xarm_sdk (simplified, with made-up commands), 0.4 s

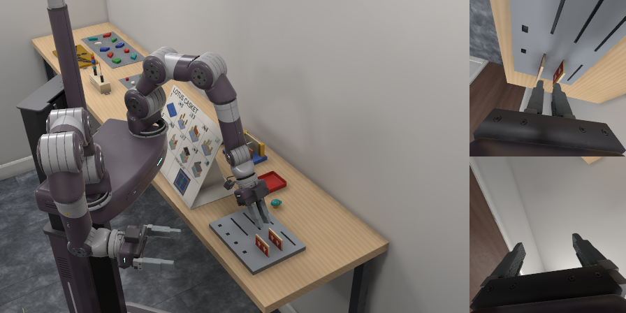R 369 -310 276, 97 24 -7, -24 97 6, 94. L 488 62 91, 43 -26 -87, 51 86 0, 20. Base. Camera 864 -1217 1238, -28 78 -56, 95 32 -2
right.set_servo_cartesian([369.4, -310.3, 275.8, 142.4, 84.8, 156.5])
right.set_gripper_position(850)
left.set_servo_cartesian([488.4, 61.8, 90.8, -179.9, 29.9, 149.3])
left.set_gripper_position(178)
base.move(0.0, 0.0, 0.0)

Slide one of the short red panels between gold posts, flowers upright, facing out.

right.set_servo_cartesian([369.9, -310.6, 275.6, 142.6, 84.8, 156.6])
left.set_servo_cartesian([497.9, 30.0, 80.5, -179.9, 29.8, 141.4])
